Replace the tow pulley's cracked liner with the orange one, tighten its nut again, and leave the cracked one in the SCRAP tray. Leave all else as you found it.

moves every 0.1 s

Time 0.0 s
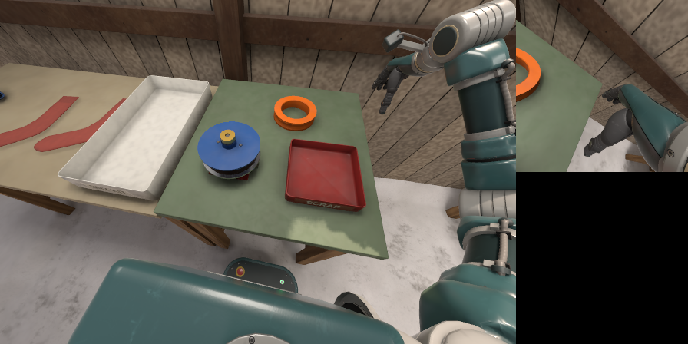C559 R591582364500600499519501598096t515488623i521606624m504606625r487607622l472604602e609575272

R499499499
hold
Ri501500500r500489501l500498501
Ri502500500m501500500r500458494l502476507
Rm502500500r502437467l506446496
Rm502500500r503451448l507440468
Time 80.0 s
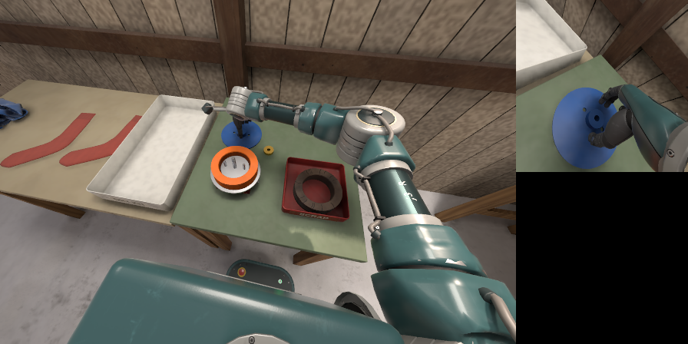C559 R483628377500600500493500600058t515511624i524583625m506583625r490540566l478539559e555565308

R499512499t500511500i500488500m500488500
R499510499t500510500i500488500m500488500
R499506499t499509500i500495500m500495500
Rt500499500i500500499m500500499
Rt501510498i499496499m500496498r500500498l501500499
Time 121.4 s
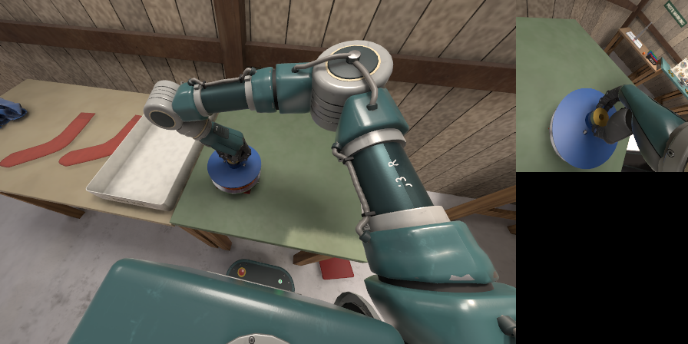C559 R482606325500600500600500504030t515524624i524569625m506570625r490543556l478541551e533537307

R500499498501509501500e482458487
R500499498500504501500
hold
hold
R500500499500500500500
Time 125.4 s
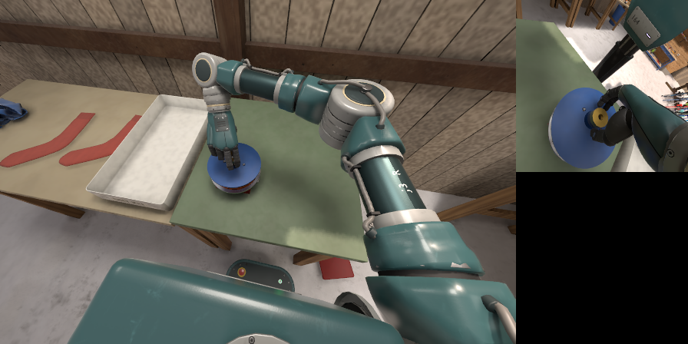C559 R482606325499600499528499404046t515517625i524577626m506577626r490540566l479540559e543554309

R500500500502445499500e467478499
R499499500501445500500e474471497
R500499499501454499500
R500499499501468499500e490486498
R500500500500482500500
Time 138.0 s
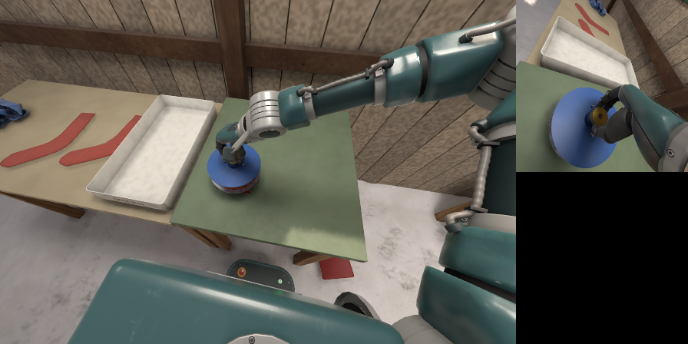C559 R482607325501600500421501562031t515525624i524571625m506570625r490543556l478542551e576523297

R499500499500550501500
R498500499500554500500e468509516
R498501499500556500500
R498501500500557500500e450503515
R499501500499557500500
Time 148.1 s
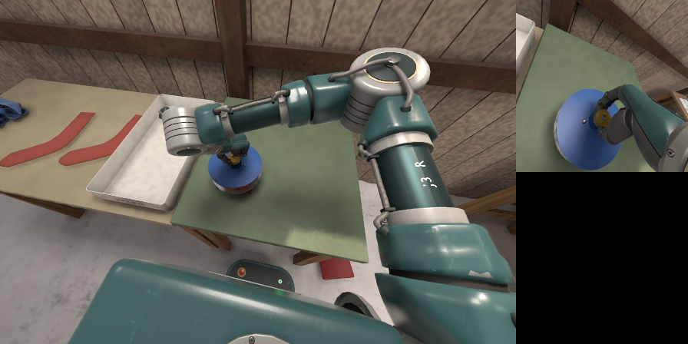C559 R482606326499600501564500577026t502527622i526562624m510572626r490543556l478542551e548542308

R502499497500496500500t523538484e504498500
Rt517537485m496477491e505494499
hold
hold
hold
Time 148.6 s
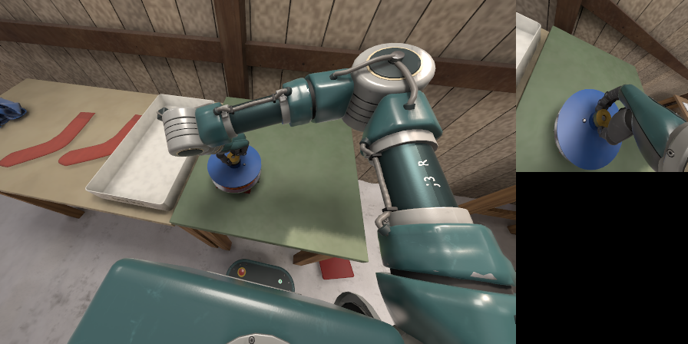C559 R481607326498600501559501581026t503527622i525563624m509572626r490543556l478542551e548541308

R503499498499501499500t510526492i497490496m497485495e501505501
R503498498499501498500t502506499i499498499m499496499e500507501
R504498498499500498500t500499500i500501500m501500500e502507501
R504497497t501499500i500501500m501501500e502502500
R503497497t501499500i500502500m500502500
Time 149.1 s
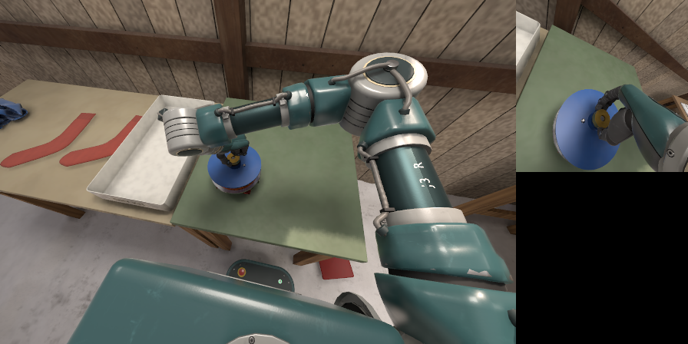C559 R481607326499600500559501581031t502524623i526565625m510574626r490543556l478542551e548544309

R502496498t501499500i500501500m500502500
R502492498t504492500i499507500m499506499r500499502l500499501
R501487498t508488501i500513500m498510499r500500504l501497503
R500478499t508485501i497520499m498514499r500499504l500499504
R501471499500501500500t507486501i498517500m498514500l500499503
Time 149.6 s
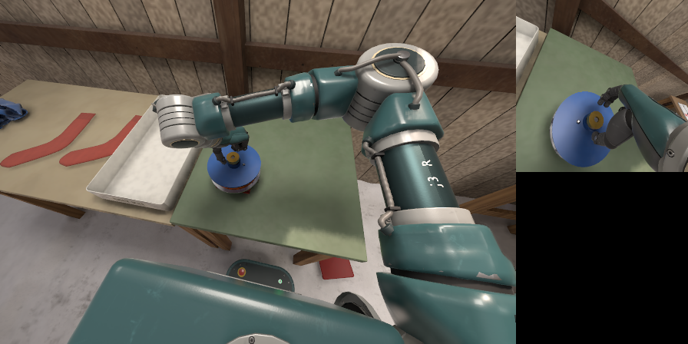C559 R481600326499600500559501581062t511510624i524585625m507588625r490542560l478540554e548541309

R511465499498503501500m499508500r500497504l501499505e513473494
R523463499496506502500t503496500m499501500r500498504e524457488
R541471500494509505500m500497500l501500504e540449479
R556482499493512507500r500500502e555460474
R565492499492514509500r500500502e565485474
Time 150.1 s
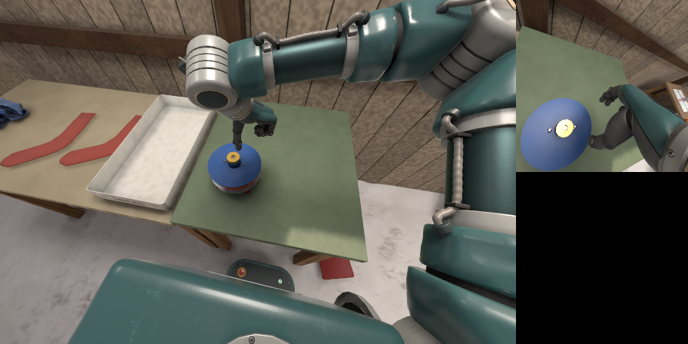C559 R500586326491599492570512570072t515504624i524591625m507591625r490540565l479539560e564522301

R566497500491515509500e567504474
R566501500491515509500e566514471
R565501499492515509500e563516466
R565501498493515510500e560517460
R565501499494515510500e554517456
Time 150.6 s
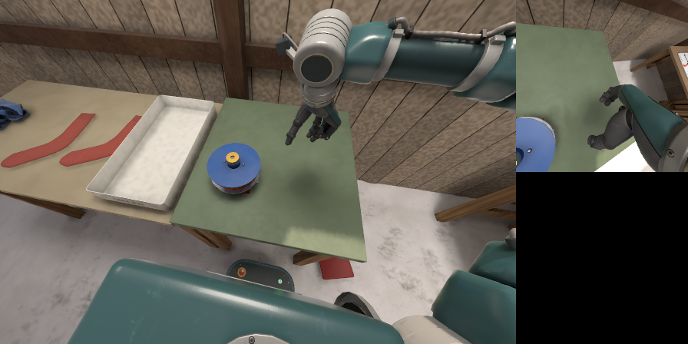C559 R530586326472595483581533549072t515504624i524591625m507590625r490540566l479539560e597527285

R565501499495515510500e548519454
R565501498495515511500e541519453
R565501498495514511500e536519452
R565501498496514511500e529518454
R563501498497514511500e523516457
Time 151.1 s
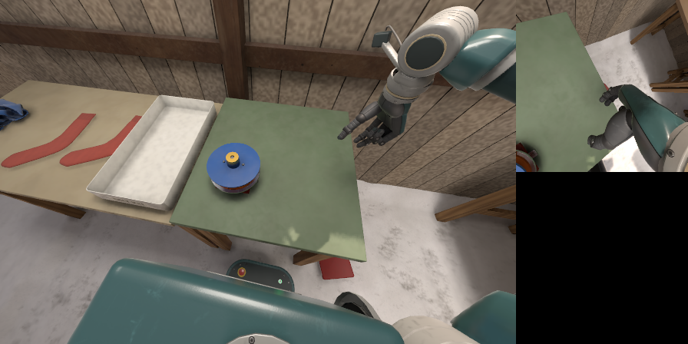C559 R562586326449585486582553523072t515504624i524591625m507590625r490540566l479539560e617536261

R559501497498514510500
R546500498499511508500
R532500498499508506500
R517500499
R508500499500502501500
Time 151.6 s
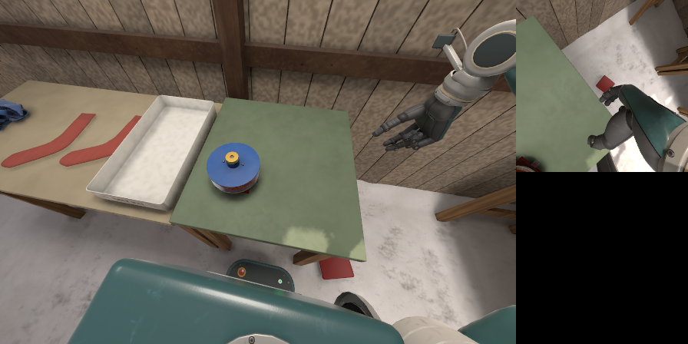C559 R584587326436577493576564508072t515504624i524591625m507590625r490540566l479539560e622541248

hold
hold
R499499499
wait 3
R497499500
hold
R497499500
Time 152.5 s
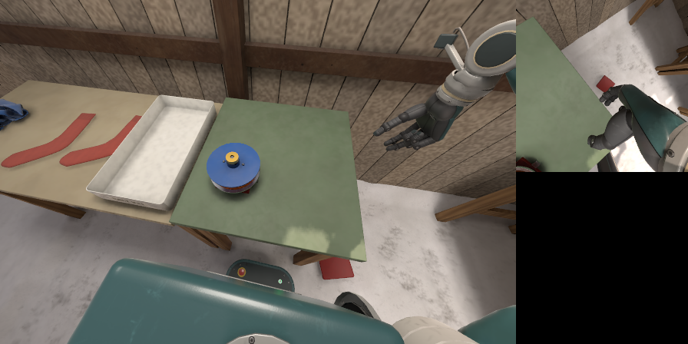C559 R584586326436577494576564508072t515504624i524591625m507590625r490540566l479539560e623541248

hold
hold
hold
B496499501
B484494501
B468488500
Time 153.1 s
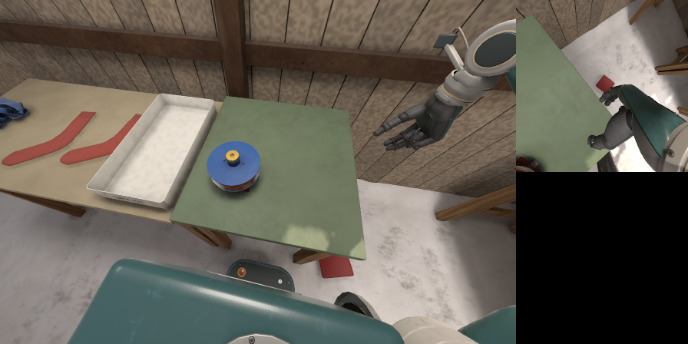C559 R584587325436577493576564508072t515504624i524591625m507590625r490540566l479539560e623541247

B457484500
B455484500
B463487500
B479492500
R497502505499500500500 B494496500
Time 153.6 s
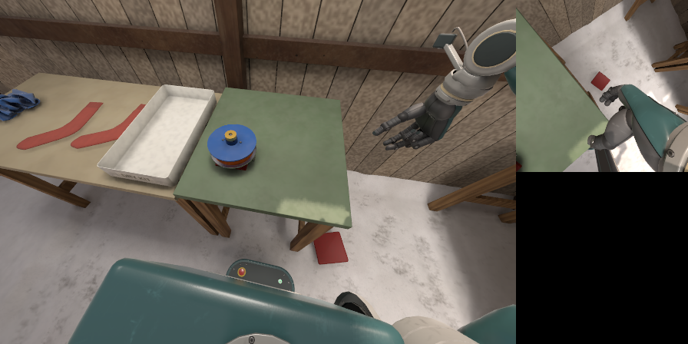C559 R584586327436576494576564508072t515504624i524591625m507590625r490540566l479539560e622542251

R498502505 B502495501
B502489501
B499481500
B496474499
B494469499
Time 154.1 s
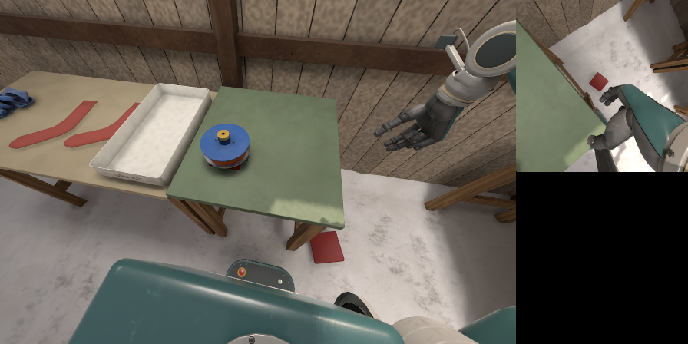C559 R585587326436576494576565508072t515504624i524591625m507590625r490540566l479539560e621542248

B494464500
B494460501
B494456501
B493452500
B493450500
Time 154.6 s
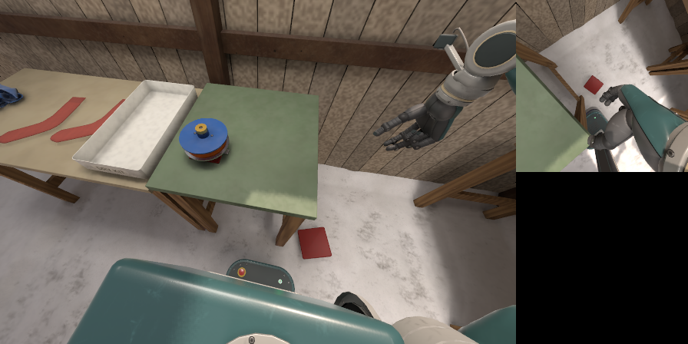C559 R584587326436576493576565507072t515504624i524591625m507590625r490540566l479539560e623541248

B493448500
B493447501
B492446501
B492447500
B493448500
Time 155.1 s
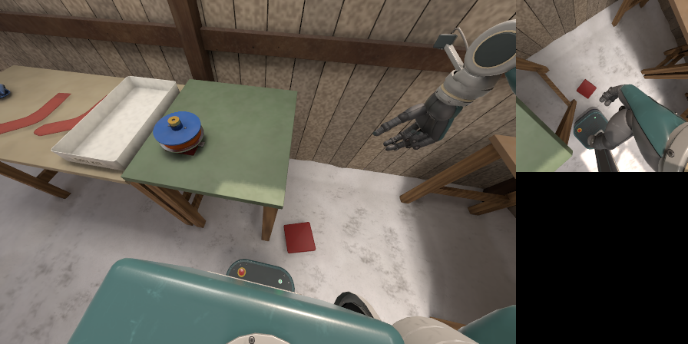C559 R584587326436576494576565508072t515504624i524591625m507590625r490540566l479539560e620541249

B494450500
B494453501
B494457500
B494461500
B495465500
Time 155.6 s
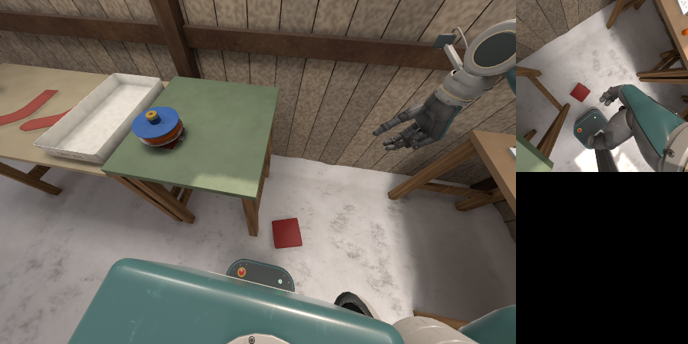C559 R584587326436576494576565508072t515504624i524591625m507590625r490540566l479539560e620541249

B496470500
B497476500
B497482500
B498488500
hold
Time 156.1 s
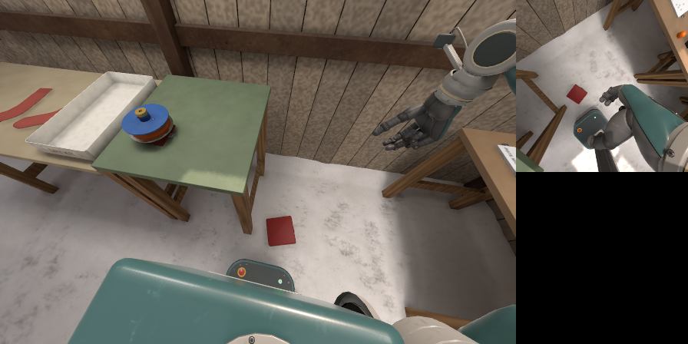C559 R583587326436576494576565508072t515504624i524591625m507590625r490540566l479539560e622541249

hold
hold
hold
hold
hold
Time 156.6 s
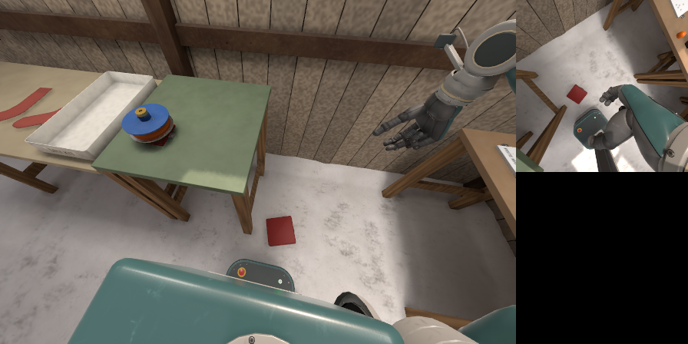C559 R584587326436576494576565508072t515504624i524591625m507590625r490540566l479539560e623541248

hold
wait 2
R499501499
R499503499e500504500
R499507499e500509500
R498510499e500512500
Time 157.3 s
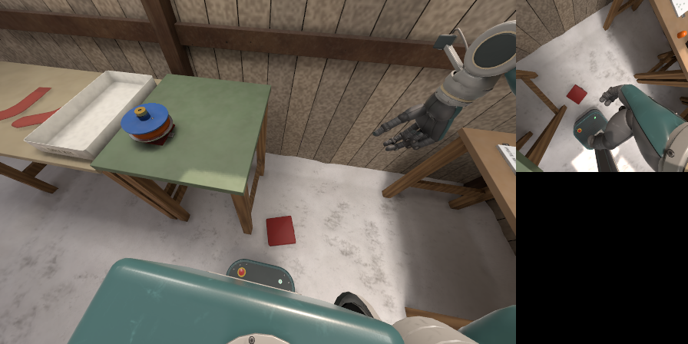C559 R584587326436576494576565508072t515504624i524591625m507590625r490540566l479539560e623542248

R498513499e500515500
R499517499e500518500
R499520499e500522500
R499523499e500524500
R499525499e500525500
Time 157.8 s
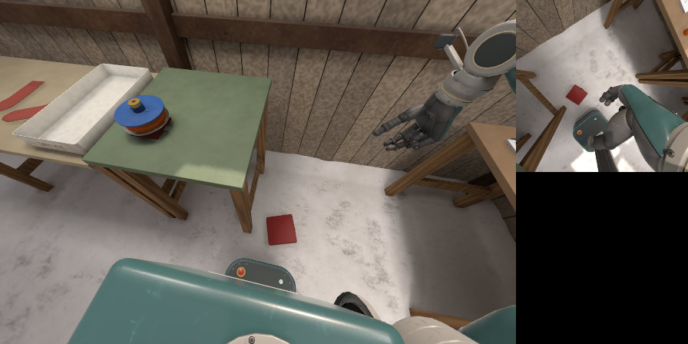C559 R584587326436576493576565508072t515504624i524591625m507590625r490540566l479539560e623541248

R499528499e501526499
R499524499e501523499
R499519499e500519500
R499519500e500520500
R498519500e500521500
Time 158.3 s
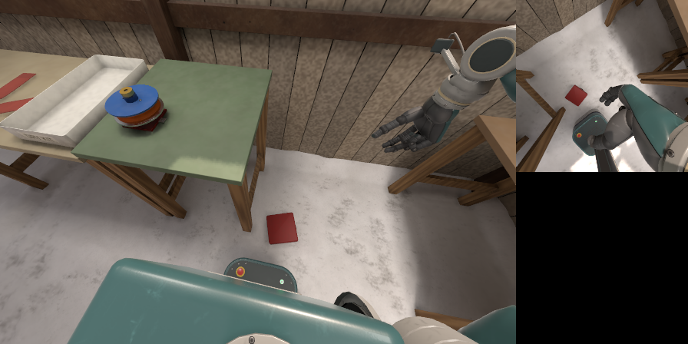C559 R584588326436576493576565507072t515504624i524591625m507590625r490540566l479539560e623543248

R498520499e500521500
R499519499e500521499
R499521499e500523499
R499521499e500524500
R499523499e500524500
